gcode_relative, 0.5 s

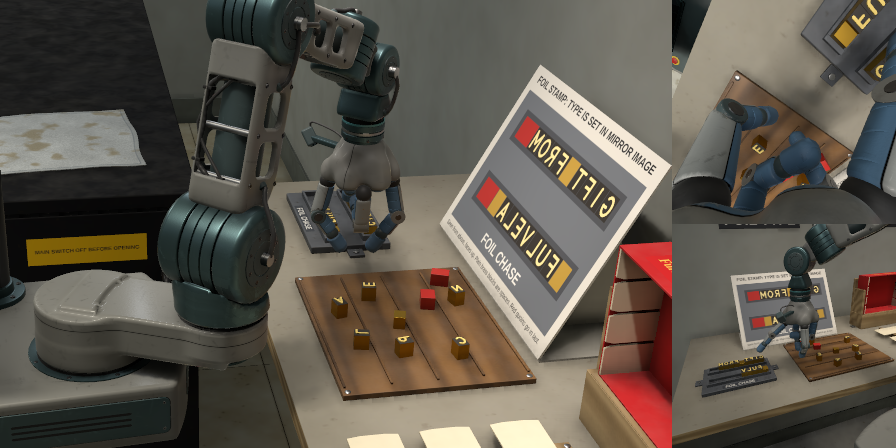R 448 156 57, 0 1 -100, 98 -19 0, 26, tips 0 -22 157, 125 0 136, 0 22 158, 24 0 98. Base. Camera -18 -1222 758, 27 87 -42, 96 -28 5

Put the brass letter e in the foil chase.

G91 G1 X-1.3 Y-61.5 Z-11.2 A0.1 B0.1 C-2.4 S25.4
